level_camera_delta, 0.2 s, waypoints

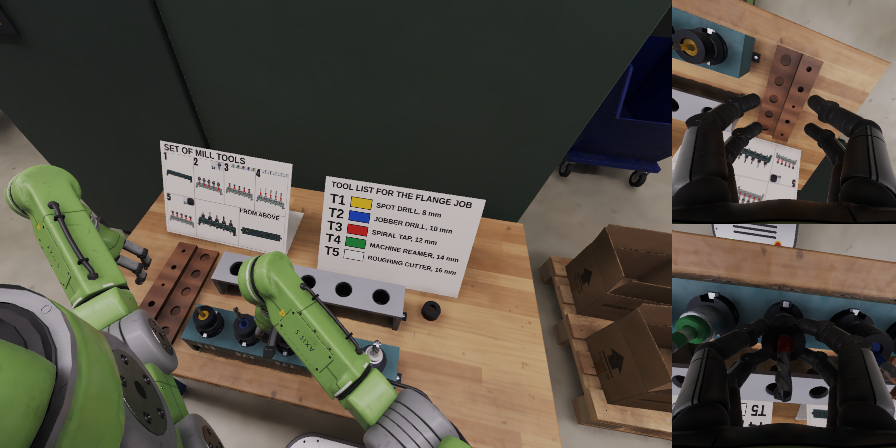R -111 727 260, 0 100 0, -100 0 7, 29, tips 19 -23 145, 18 22 145, -18 22 145, -18 -23 146. L -460 628 355, 0 100 -1, -100 0 -8, 50, tips 18 33 147, 18 -33 146, -18 -33 147, -18 33 147. Base. Camera 883, 0 79 62, 100 0 0

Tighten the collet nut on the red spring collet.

R501499500500557500485t499512496i501481493m501481493r501519493 L500500500500500500501i500499500m500500500r500500500 B500500500
